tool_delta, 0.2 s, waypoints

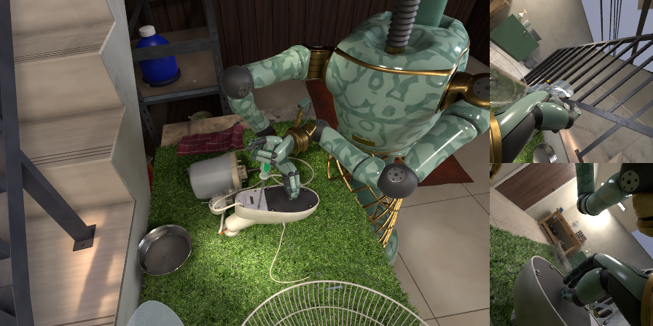R 65 641 509, 6 86 -51, 41 -48 -77, 5, tips 12 32 103, 18 50 105, 4 50 105. L -44 434 481, -98 -16 8, 9 -4 100, 0, tips 30 -57 88, 16 -31 53, 5 -31 51. Camera 740, -7 71 71, 100 10 0

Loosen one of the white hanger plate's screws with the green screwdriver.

R500496505501500500523t500478504i500499500m500500500 L497489500523503498500t498496497i501497496m500497497
